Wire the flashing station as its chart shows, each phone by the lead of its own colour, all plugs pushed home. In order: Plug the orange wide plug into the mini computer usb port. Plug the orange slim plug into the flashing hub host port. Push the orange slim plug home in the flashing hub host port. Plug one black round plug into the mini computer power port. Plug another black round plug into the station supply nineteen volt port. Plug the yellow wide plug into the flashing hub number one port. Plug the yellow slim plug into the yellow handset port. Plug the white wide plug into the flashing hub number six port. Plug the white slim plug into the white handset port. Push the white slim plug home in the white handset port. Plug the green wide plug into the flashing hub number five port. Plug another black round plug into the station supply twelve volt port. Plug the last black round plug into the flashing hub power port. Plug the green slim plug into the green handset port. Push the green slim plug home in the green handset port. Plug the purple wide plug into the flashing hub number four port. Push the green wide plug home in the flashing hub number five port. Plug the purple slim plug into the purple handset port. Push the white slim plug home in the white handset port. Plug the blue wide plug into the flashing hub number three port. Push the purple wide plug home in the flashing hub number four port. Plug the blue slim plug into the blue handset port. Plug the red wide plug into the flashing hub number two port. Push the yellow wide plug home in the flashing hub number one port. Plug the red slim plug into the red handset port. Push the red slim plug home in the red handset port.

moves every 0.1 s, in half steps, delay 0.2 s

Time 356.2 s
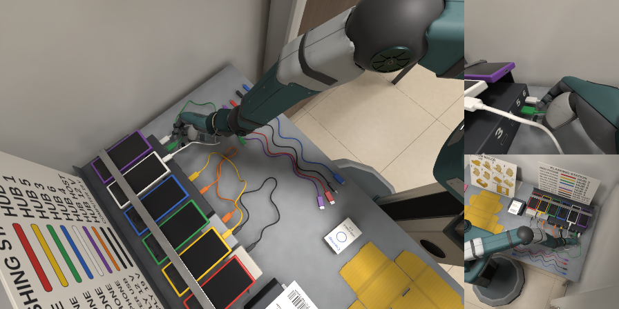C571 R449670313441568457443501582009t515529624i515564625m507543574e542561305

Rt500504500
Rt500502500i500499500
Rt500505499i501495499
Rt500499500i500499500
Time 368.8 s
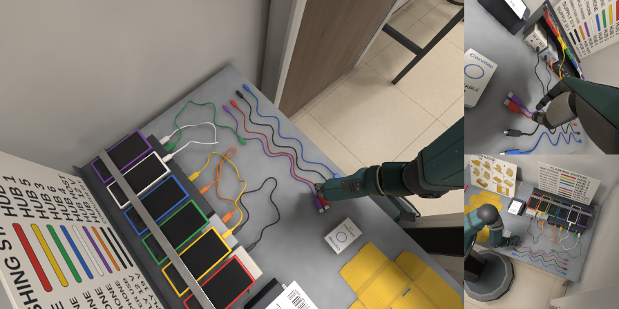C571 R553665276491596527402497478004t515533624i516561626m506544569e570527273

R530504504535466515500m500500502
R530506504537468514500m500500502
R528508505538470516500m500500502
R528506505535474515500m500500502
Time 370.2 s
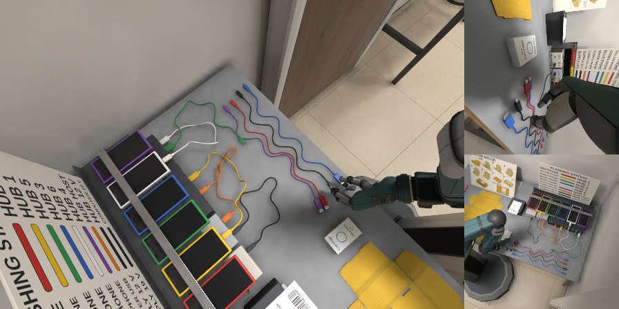C571 R562666278459572556419500441010t515529624i515566626m507544574e564547273

R501532497t500504499i500496499m500500498
R499524498t500499500i500501500m500500501
R500520500t500503499i500496499m500500499
R500518500m500500497
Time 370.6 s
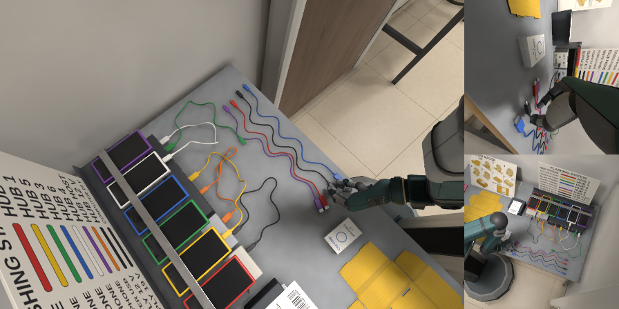C571 R562672278459572556419500441006t515532624i516563625m506544573e563554273

R502516499
R499510498m500500497
Rt500498501i500503501m500500504
Rt500501500i500499500m500500502
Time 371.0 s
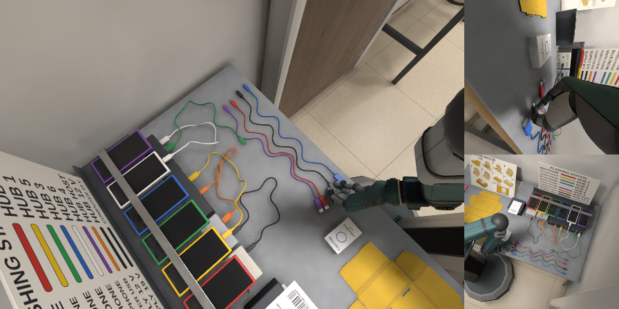C571 R562677278458572556420500441002t515534623i516559624m506544570e563558273

Rm500500499
Rt500503500i500498500
Ri500497500m500500497
Rm500500497
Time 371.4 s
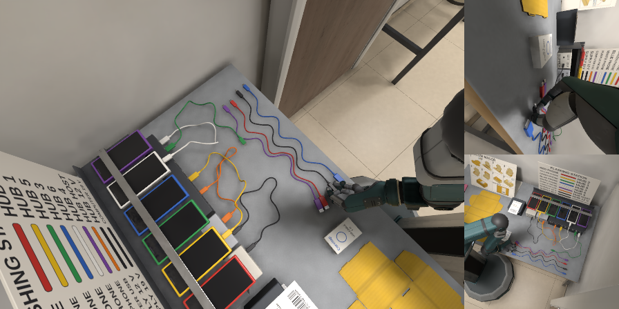C571 R562677278458572556420500441002t515534623i516559624m506544572e563559273

Rt501503499i501496499m500500497
Rt501504499m500500497
hold
R501502502496502497500
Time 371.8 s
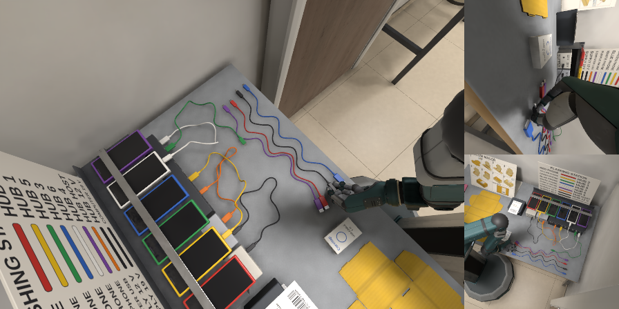C571 R562677278458572556420500441001t515535624i516558625m507544568e563559273

R496498502484512488500t500502500i500497499
R491496505471524480500i500498500m500500501
R487494505463534479500t500501500
R487494505460538481500i500499500m500500502
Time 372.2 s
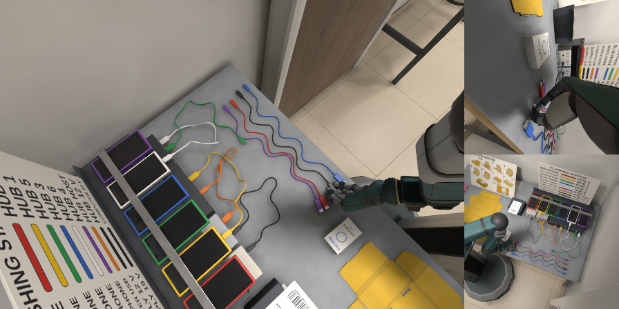C571 R561677278465577553416500445001t515535624i516558625m507544566e563556273

R487496505462540484500
R487496505463542486500m500500502
R488496507465542490500t501503500
R487498509465544494500
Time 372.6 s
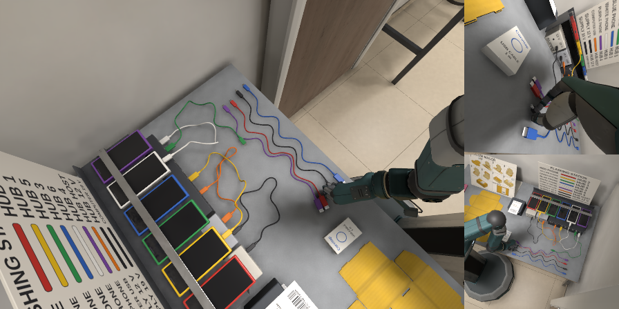C571 R560677278487593536405499469001t514534624i516557625m507544568e565544275

R489498508467546498500m500500501
R489498508467546498500
R490500510469546501500t501503499
R492500511469546506500
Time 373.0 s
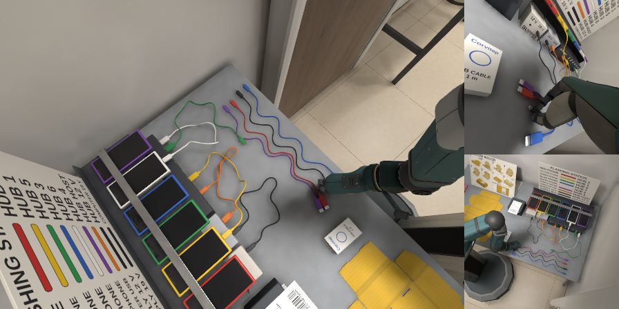C571 R558676279499599514400499501001t515535624i516558625m507544569e567538278

R494500510470546507500
R494500510469546510500
R495500512471546514500
R498502513470546516500
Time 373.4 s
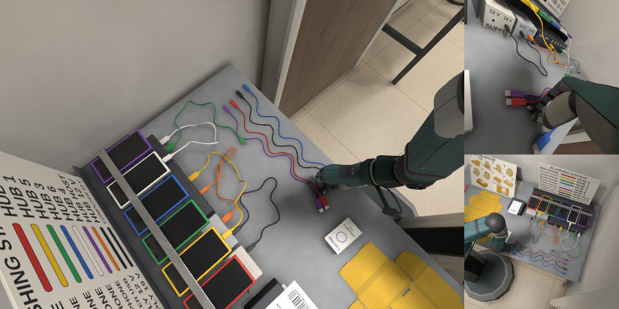C571 R556676280498600494405499530001t515535624i516558625m507544569e568538282

R499502514471544518500
R501504513470544521500
R500504512472542524500
R501504511472540529500
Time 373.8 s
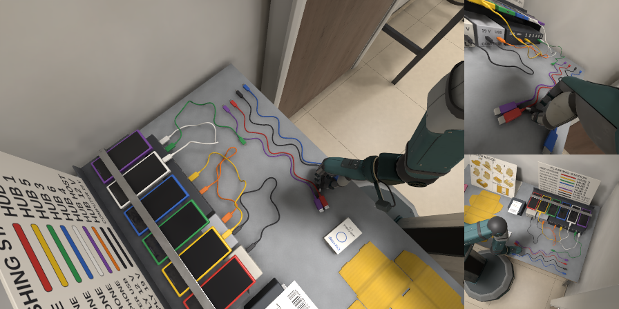C571 R554676281480595475422500562001t515535624i516558625m507544569e567542285

R504506511475536534500
R504508511475534537500
R504510511474532540500
R504510511475530541500
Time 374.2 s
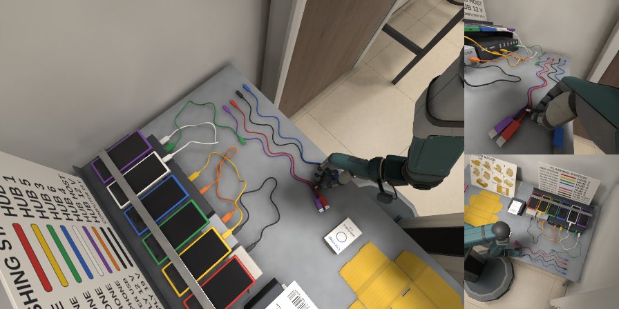C571 R554677283453582467442499581001t515535624i516558625m507544569e567552288

R505512509477526545500
R505512509479520546500
R506512506486514533500
R503512505494506517500
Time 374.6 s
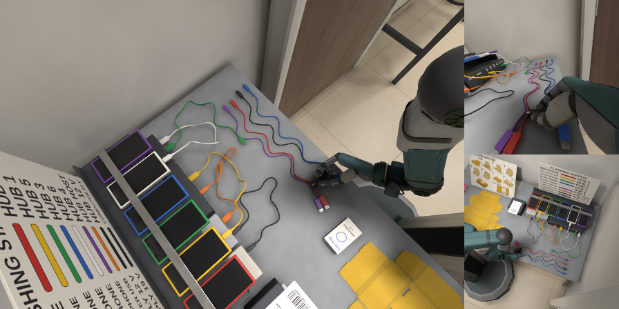C571 R554677285425557466459500591001t516535624i516558625m507544569e567569290

hold
hold
hold
Rt498506499i500495499
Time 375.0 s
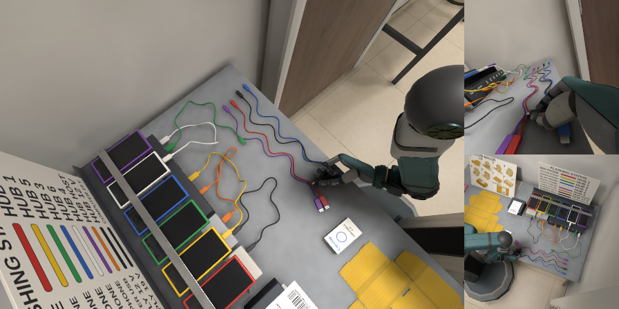C571 R554678285418546467463500593001t517534624i516557625m507544569e569579290

Rt499511497i501491497m500500499
Rt500514496i502488496m500500497
Ri502487495
Rt499514495m500500497
Rm500500497
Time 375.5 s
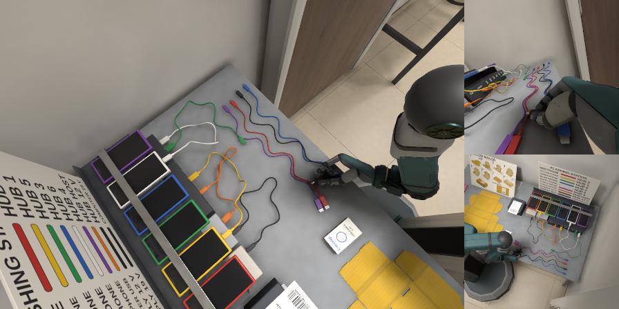C571 R554678285417546467463500593000t518535624i517556625m507544568e569579290

hold
hold
R500484500m500501498
R500460500
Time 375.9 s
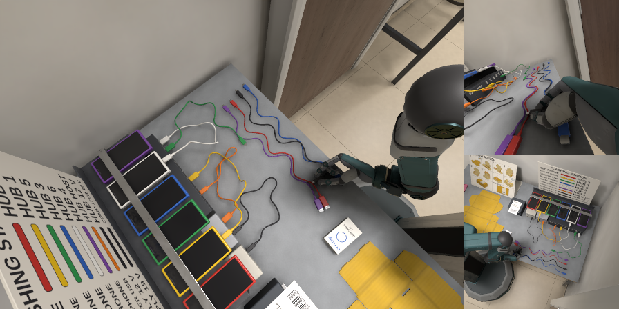C571 R554678285417546467463500593000t518535624i517556625m507544565e569579290

R498440505502500499500t499511497i501490497
R500434512500502500500t500507498i501494498
R496422523500506500500t500506499i501495499
R494408535500510500500t500506498m500500501
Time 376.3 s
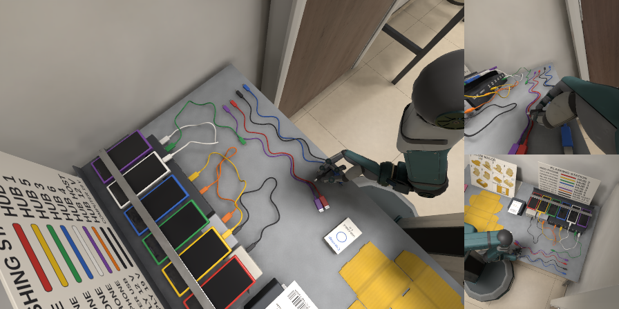C571 R554669286418547468463500593000t516536624i516557625m507545563e568572291

R491400542500510500500t500507498i501494498
R485400540500508500500t500508497i501492497
R461410524502502499500t500509497i501490496
R436428503501494497500t500511496i501489496m500500499
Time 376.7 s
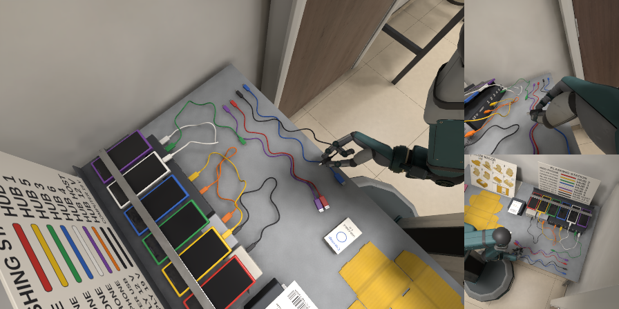C571 R552651293416547473469500595001t516535624i516557626m507545564e569553295

R412458482503486496500t500509497i501491497
R401482465503480494500t500506498i501495498
R395494458506478490500i501494498m500500501
R398496460509478484500t500508498i501493498
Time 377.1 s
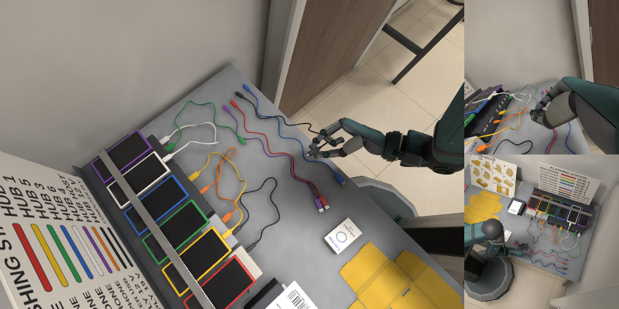C571 R539639293419549469464500593000t516535624i516557625m507545563e573531292

R415494469516476471500t501510497i502491497m499500500
R438492479521476463500t501511497i502490497m500500499
R469492490515484473500t501512496i502488496
Rt501513496i502487495
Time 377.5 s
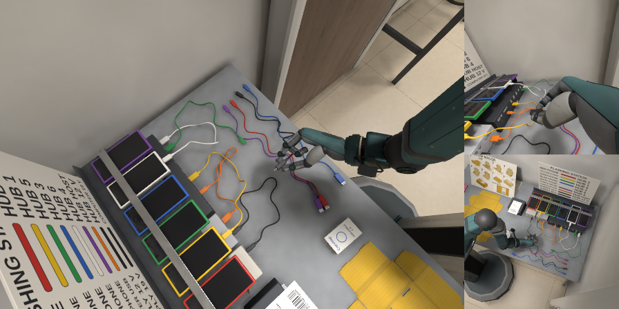C571 R520638285433564461449499586000t516536624i516557625m506545564e575521282

Rt501511497i501489496
Rt501507498i501493498
Rt500505498i500495498m500500501 B499500500
Rt500506498 B491500500
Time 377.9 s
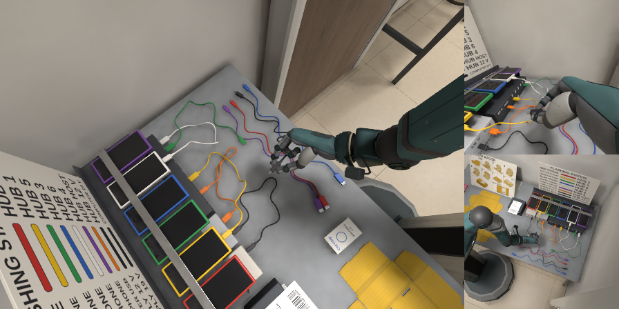C571 R518638285441570461445500583000t516536624i516557625m507545563e577516280

B477500500
Rm500500501 B461500499
B449500499
B443500499
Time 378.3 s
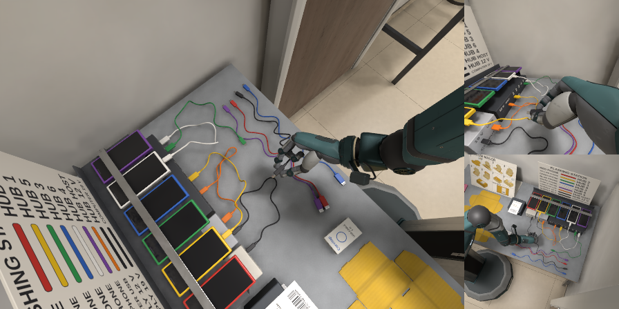C571 R520638282441570461445500583001t516535624i516557625m507545564e580516277

B443500499
B450500499
B462500499
R497502504499500498500 B478500500
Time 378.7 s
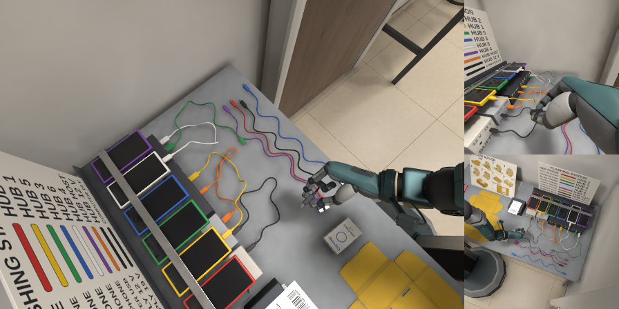C571 R536638263440570461445500584001t516535624i516557625m507545564e594516261

R497502504
hold
hold
hold
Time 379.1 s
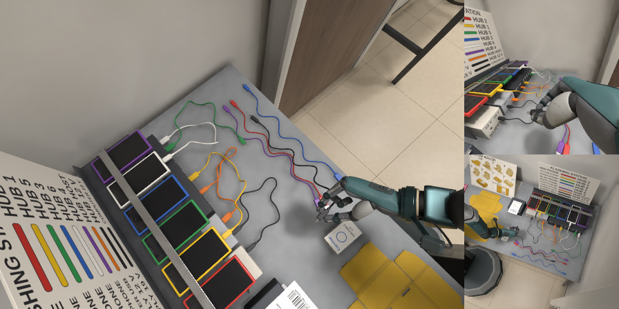C571 R542638258441571461445500584001t516535624i516557625m507545564e601516253

hold
hold
hold
R490460482493502513500
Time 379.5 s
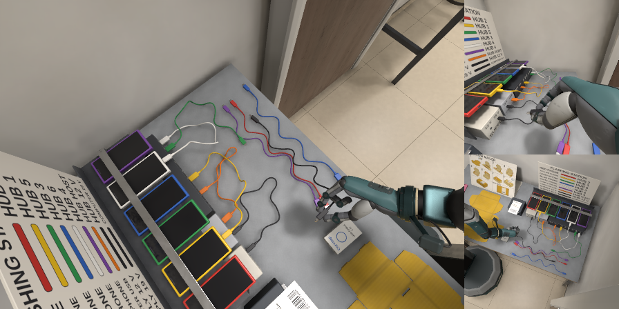C571 R542638258441571461445500584001t516535624i516557625m507545564e601515253

R480420468486504524500
R479396470486504521500
R481396483490502515500t501507498i501493498
R482394496t501506499i501494499
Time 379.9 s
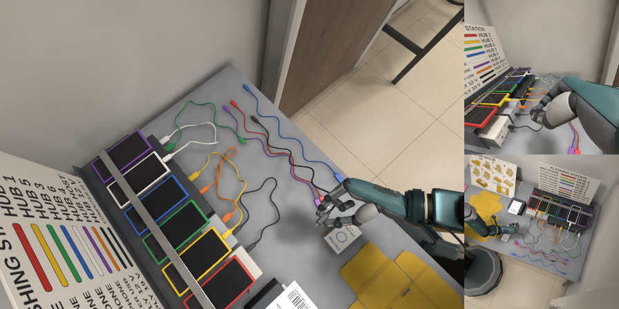C571 R539627254434562458447500585001t516535624i516557625m507545564e603512250

R483394502497500504500t501507498i501493498
R484394504t500506498i501494498
R485394506500500500500t500506498
R483396511500502500500
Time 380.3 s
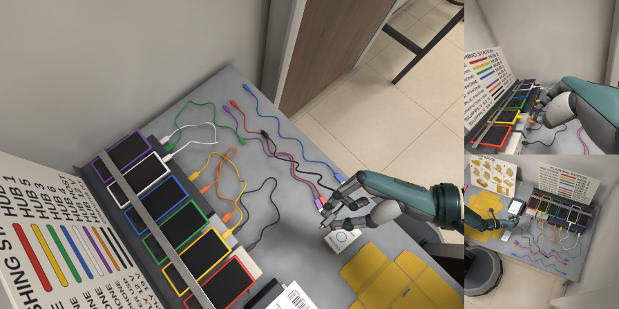C571 R535605253430557457448500585001t516535624i516557625m507545564e616497247

R481400515
R476414522500504500500
R471432530500504500500
R465454540500506500500
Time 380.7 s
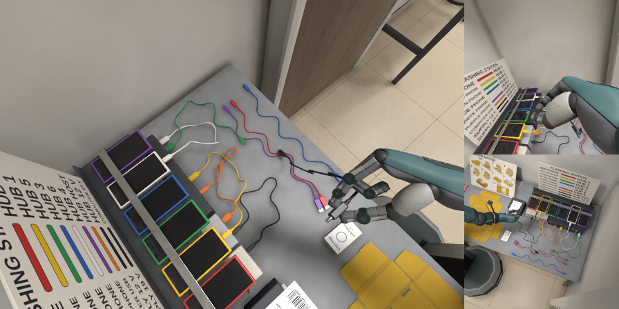C571 R532587255430557458448500586001t516535624i516557625m507545564e632486244

R460474547500508500500
R457502551500508500500
R459526550501508502500
R462542551501506502500i501493498
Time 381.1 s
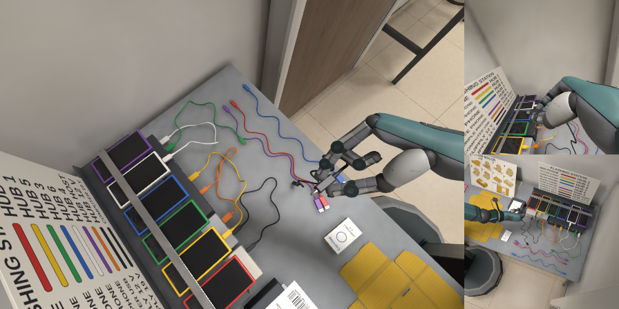C571 R524576264428557461453500588001t516535624i516557625m507545564e636484245

R463546550500506500500t500508498i501492498
R464548547500506500500t500509497i501491497m500500499
R466550546500506500500t501511497i502489496
R465552544500506500500t501512496i502488495
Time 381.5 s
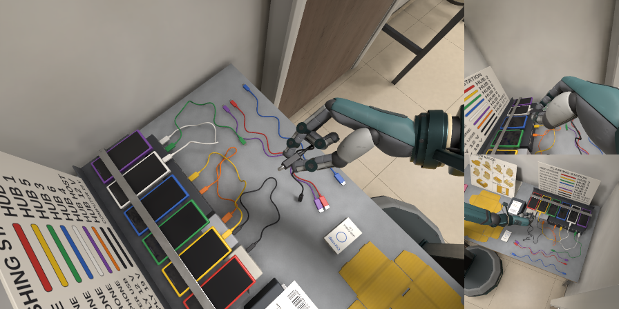C571 R515585273426557464456500590001t516535624i516557625m507545564e626490249

R466552542t501513495i502487495
R464554538501504502500
R463554532i502488496
R463558527t501513496m500500499
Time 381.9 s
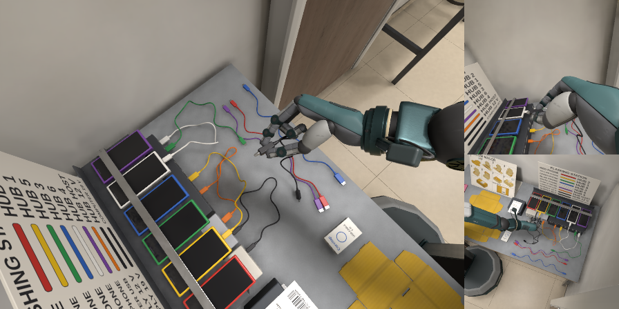C571 R508595281425558467459500591000t516535624i516556625m507545564e616499255

R462558526500502500500
R462560526
R465554524
R479536516
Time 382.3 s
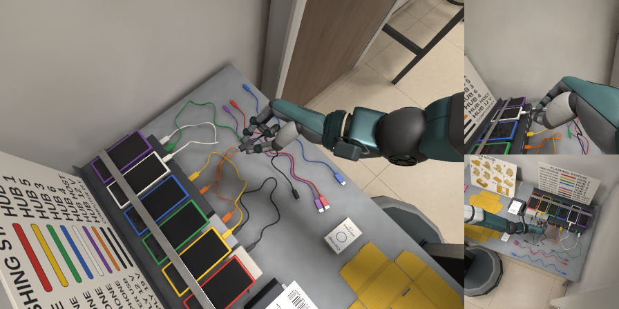C571 R500607287425557468461500592000t516536624i516556625m507545563e606511259

hold
Rt500511497i502489496
Rt500507498i501493497
R501500502500500500500t500505498i501495498m499500501
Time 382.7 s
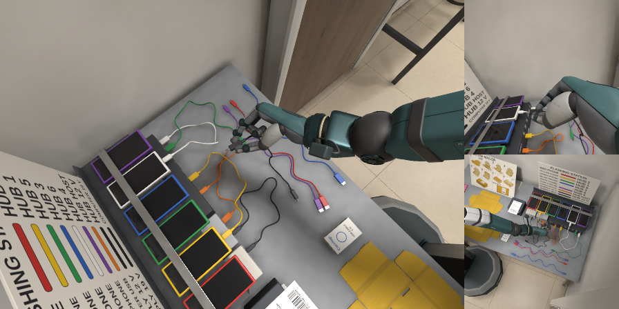C571 R496613289424557468461500592000t516536624i516556625m507545563e602519261

Rt500506498
Rm500500502
hold
hold
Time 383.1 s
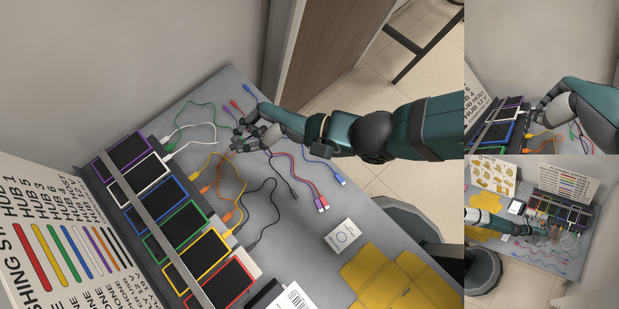C571 R496613289424557468461500592001t516535624i516557625m506545563e602519261

R511528474500496500500
R522558445499494498500
R529574427499490498500i501494498
R529572425499490498500
R531568424499490498500
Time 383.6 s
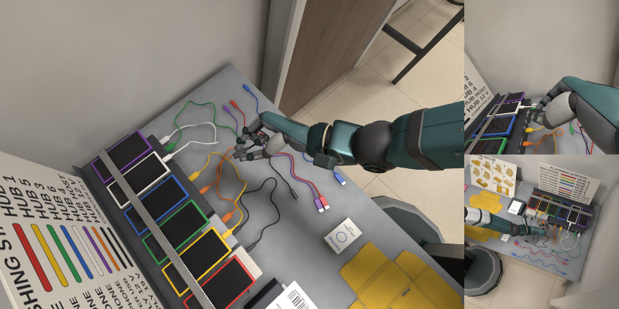C571 R498619284425558466459500591001t516535624i516557625m507545565e600520260

R535566422499490498500
R542554418499488498500
R548540417499488498500
R552536417499488498500
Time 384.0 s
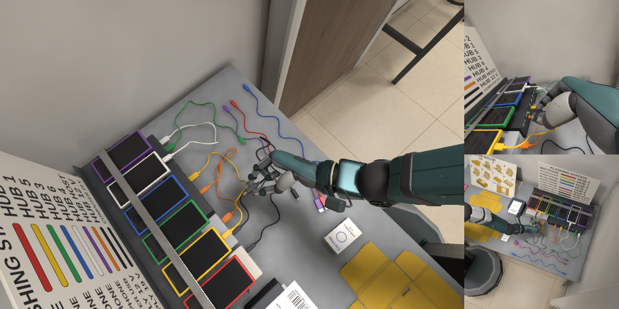C571 R504631271428558462453501589001t516535624i516557625m507545565e596526255

R547544419499488498500
R530564431499488498500
R513582440499490498500
R501594447499490498500
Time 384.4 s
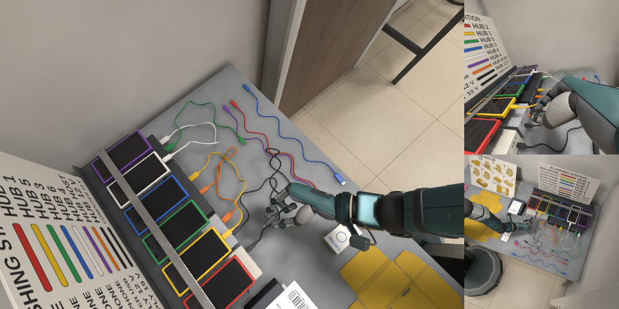C571 R515642252433559455445502584001t516535624i516557625m507545565e593529249

R495592453499492498500
R494572464499494498500t501507498i501493498
R494548476500496500500t501509498i501492498m500500499
R492530482500496500500t501510497i501490497
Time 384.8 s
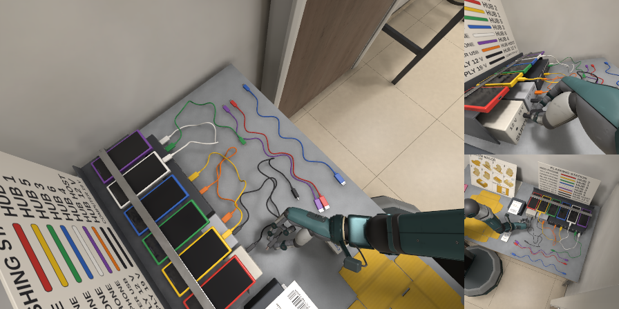C571 R516660241437560450440503580001t516535624i516557625m507545565e588544244

R489524483t501506499i501494498
R485520485500498500500
R483516486500498500500
R491510491t500506498m500500501
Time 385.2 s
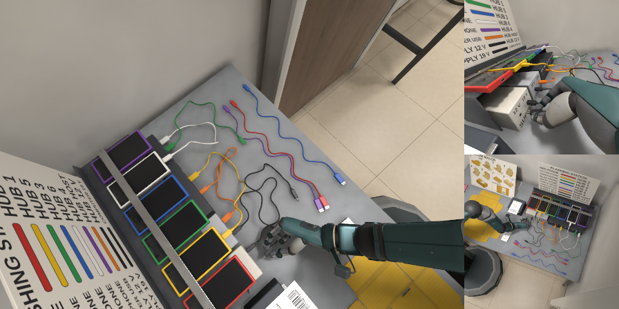C571 R514667237439560448438504578000t516535624i516557625m507545564e587553241

hold
hold
hold
hold
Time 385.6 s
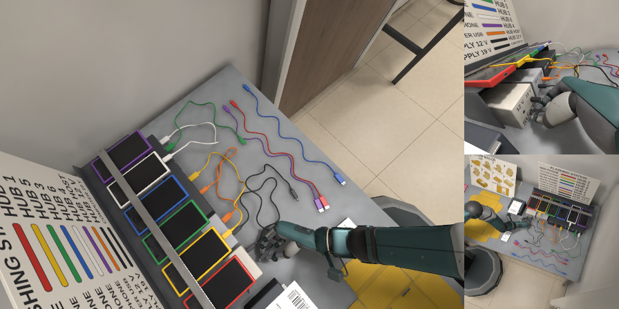C571 R512670235439560447437504577001t516535624i516557625m507545564e586555240

hold
hold
R500502500494504506500
R502504499489506513500
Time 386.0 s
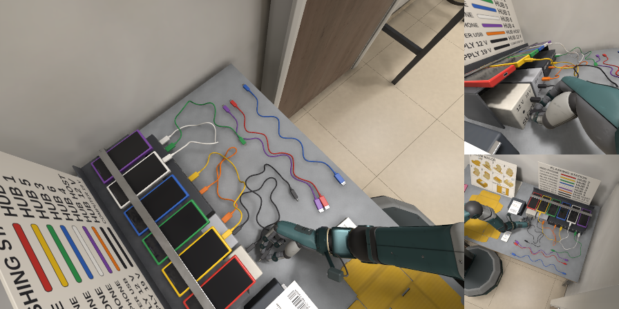C571 R512670235439560447437504577001t516535624i516557625m507545565e586555240

R504506498484508516500
R502506499485508515500
R503504501490504510500
R501500502496502505500
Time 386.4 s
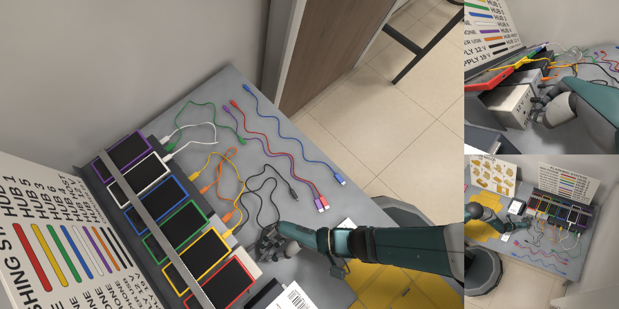C571 R512670234434552446439505579001t516535624i516557625m507545565e586559240

hold
hold
R500500500
hold
